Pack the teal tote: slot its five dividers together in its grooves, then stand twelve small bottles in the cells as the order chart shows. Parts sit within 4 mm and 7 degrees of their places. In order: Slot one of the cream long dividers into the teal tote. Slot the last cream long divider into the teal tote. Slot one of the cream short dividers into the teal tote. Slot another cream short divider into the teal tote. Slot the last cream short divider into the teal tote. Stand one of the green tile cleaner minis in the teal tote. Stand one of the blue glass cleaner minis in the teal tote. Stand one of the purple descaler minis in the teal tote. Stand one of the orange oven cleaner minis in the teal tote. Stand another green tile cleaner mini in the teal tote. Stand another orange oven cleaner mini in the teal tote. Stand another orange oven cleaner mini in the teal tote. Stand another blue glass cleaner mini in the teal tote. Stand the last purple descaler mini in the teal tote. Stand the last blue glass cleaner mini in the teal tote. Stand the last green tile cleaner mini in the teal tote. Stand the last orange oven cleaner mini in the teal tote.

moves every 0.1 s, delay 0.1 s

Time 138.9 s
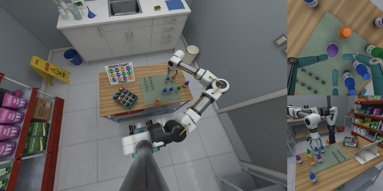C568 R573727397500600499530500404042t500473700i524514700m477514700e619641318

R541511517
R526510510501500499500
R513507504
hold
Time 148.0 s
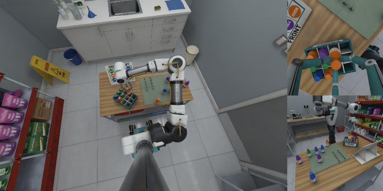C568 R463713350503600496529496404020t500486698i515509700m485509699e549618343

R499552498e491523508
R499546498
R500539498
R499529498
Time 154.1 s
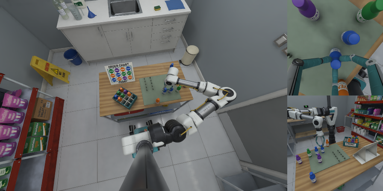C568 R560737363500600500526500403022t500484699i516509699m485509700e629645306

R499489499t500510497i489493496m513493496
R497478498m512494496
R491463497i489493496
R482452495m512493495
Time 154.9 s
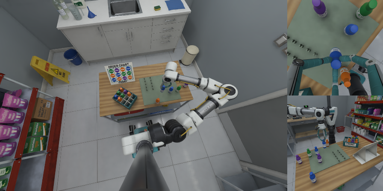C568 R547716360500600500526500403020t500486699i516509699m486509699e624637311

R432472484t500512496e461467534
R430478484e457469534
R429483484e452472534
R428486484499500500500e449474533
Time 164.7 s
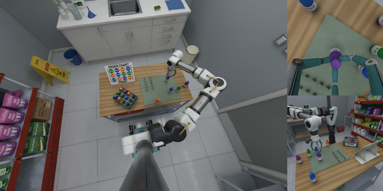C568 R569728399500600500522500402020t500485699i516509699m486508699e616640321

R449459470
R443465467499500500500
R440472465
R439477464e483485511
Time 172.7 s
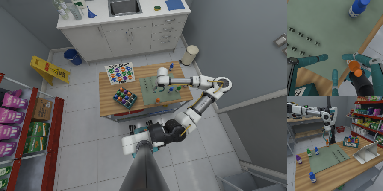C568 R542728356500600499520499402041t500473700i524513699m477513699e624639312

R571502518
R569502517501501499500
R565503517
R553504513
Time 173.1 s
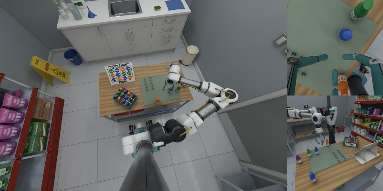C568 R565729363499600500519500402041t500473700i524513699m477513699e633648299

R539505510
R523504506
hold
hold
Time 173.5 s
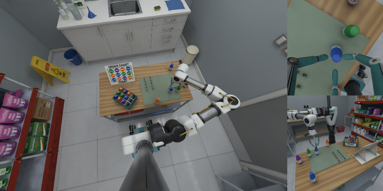C568 R578731367500600500519500402041t500473700i524513699m477513699e635651295

hold
hold
R498508498t500503500i498499500m502499500
R498516498t500506500i496498500m504498500
R498518498i496498500
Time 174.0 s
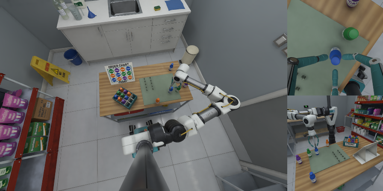C568 R578732367500600500519500402041t500473700i524513699m477513699e635651295

R499513499t500506500i496498500m504498500
R499507499t500506500i496498500m504498500
R499503499t500506500i496498500m504498500
Rt500506500i496498500m504497500
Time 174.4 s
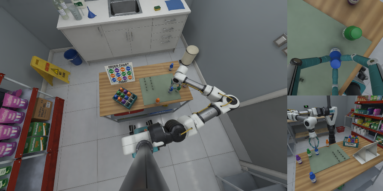C568 R578737367500600500519500402026t500482700i518510699m483510699e635651296

Rt500502500i496498500m504497500
Rt500503499i497498499m503498499
Rt500508496i491494496m510494496
R499498499t500514495i484491494m516491494
R499496499t500514495i483490493m517490493
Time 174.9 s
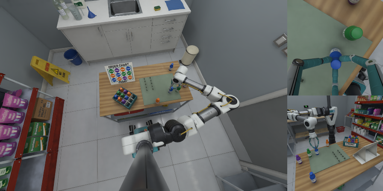C568 R578737367500600500519500402020t500485699i516509699m485509699e635651296

R499488499
R497478499m517490493
R490465497
R480454495
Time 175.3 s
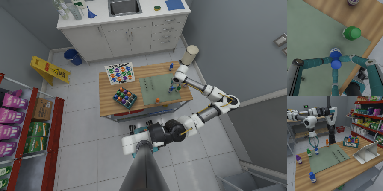C568 R578734367500600500519500402020t500486699i515509699m485509699e635651295

R466451492e492481512
R452453489499500500500e487475521
R442461487
R435468486
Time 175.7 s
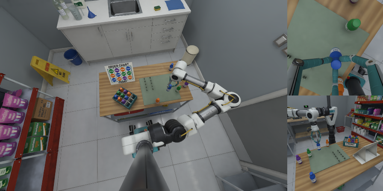C568 R564717364500600500519500402020t500486699i515509699m485509699e631643301

R432476485
R430480484499500500500
R429484484e464470537
R429487484e461470536
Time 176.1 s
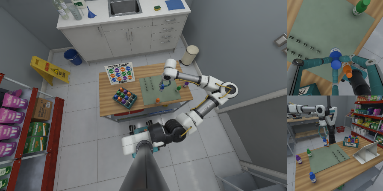C568 R543711359501600499519499402020t500486699i515509699m485509699e621634314

R428490484e456471536
R428492484e453474535
R428493484499500501500e449477534
R428494484e446480532
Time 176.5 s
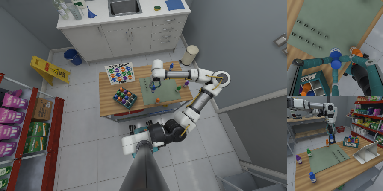C568 R523709355501600499519499402020t500486699i515509699m485509699e609626323

R428495484e443483530
R428497483499500500500e441485528
R428497483e438487525
R429498484e438490522
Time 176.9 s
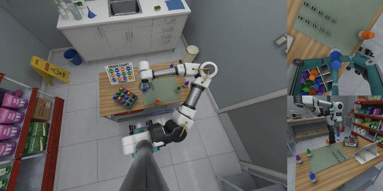C568 R497708349501600498519497402020t500486699i515509699m485509699e585618335

R433498485e442492517
R441499486e448495513
R453499488e460498509
R466499491e472500506
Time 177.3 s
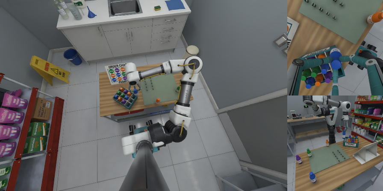C568 R480707345501600497519497402020t500486699i515509699m485509699e570615339

R480498495500500501500e485500503
Rt500512496i483489493m518491493
R497498498500500501500
R499499499
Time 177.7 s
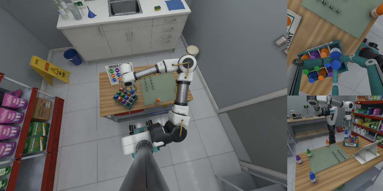C568 R473707344501600497519497402020t500486699i516509699m486509699e562615341

R499499499
hold
R499503499
R499511498501500499500
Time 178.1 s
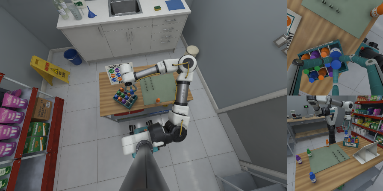C568 R473708344500600497519497402020t500486699i516509699m486510699e562615341

R499525498502500499500
R498540498i482491493m517490493e491517508
R499550499502500499500e491522510
R499554499e491524510
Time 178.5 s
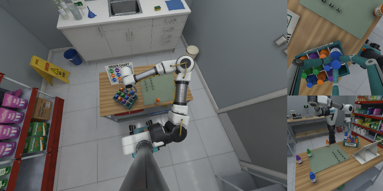C568 R473719344502600499519499402020t500486699i516509699m486510699e560619343

R499551498
R499544498
R499534498
R499525498
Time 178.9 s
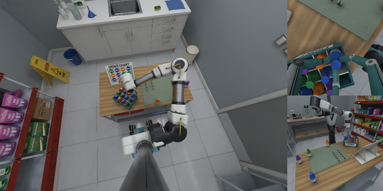C568 R473734343502600499519499402020t500486699i516509699m486509699e557627346

R500516499
hold
Ri482491493m516489493
hold
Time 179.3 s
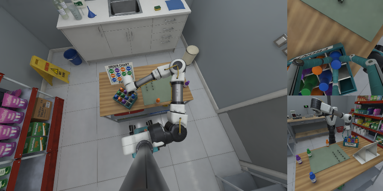C568 R473738343502600500519499402020t500486699i515509699m486509699e556629347

hold
R499500499t500506498i491495497m509495497
Rt500501500i500499500m501501500
Rt500499500i501500500m500501500
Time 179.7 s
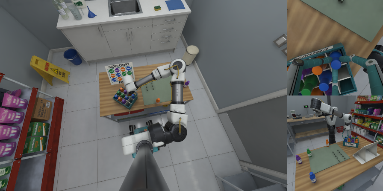C568 R473738344502600500519499402021t500485699i516510699m485509699e556630347

Rt500498500i502500500m499501500
Rt500498500i502500500m498501500
R500500498t500497500i502501500m498501500
Rt500490500i507504500m493504500
Ri506504500m494503500
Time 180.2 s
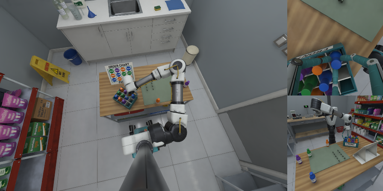C568 R473738343502600500519499402030t500480699i520511699m481511699e556630347

Ri504502500
R499499499t500498500
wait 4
R500491499
R501478499
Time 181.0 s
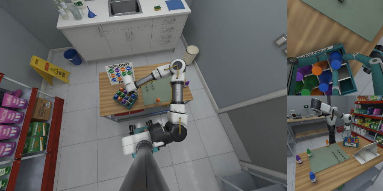C568 R473738343502600500519499402041t500473699i524514699m477514699e556629347

R511469501e518483493
R529467504e535481489
R548474508e552486486
R561484511e564496484
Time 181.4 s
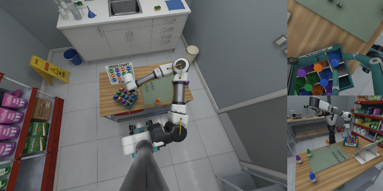C568 R479730345502600500519500402041t500473699i524514699m477514699e566624344

R568493512e569503481
R570497512500501500500e570507477
R570499512e569509473
R570499512e567511469
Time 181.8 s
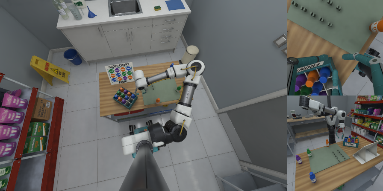C568 R500727349501600500518499402041t500473699i524514699m477514699e588625337

R570500512e564514466
R570499512e562518463
R570499511500501499500e559519460
R570499511e555521458
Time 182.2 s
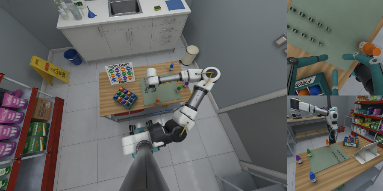C568 R522727354500600500518499402041t500473699i524514699m477514699e608630326

R570500512500501500500
R570500512e548533455
R570500512
R571500512
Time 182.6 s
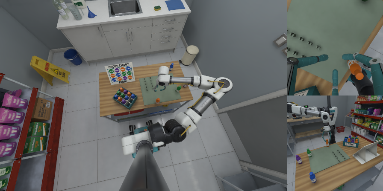C568 R542727358500600499517499401041t500473699i524514699m477514699e621636315

R571500512501501499500
R571500512
R570501512
R570501512500501499500
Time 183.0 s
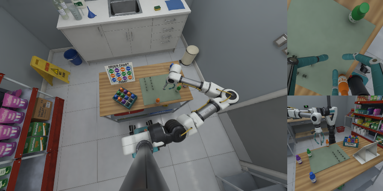C568 R565728363500600500516500401041t500473699i524514699m477514699e632646301

R569503512
R567503511
R559504510
R546505507
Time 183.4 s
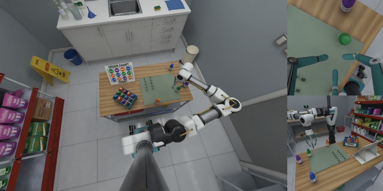C568 R590729368500600499515499401041t500473699i524514699m477514699e638654289

R530504504
R515502502
hold
hold
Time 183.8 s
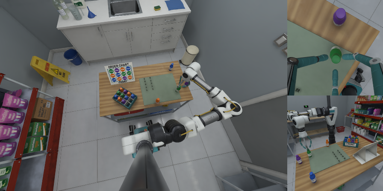C568 R599731370500600499515499401041t500473699i524514699m477514699e639655287

R499499499
hold
R499500498t500502500i498499500m502499500
R499508499t500504500i496498500m504498500
R499515499i496498500
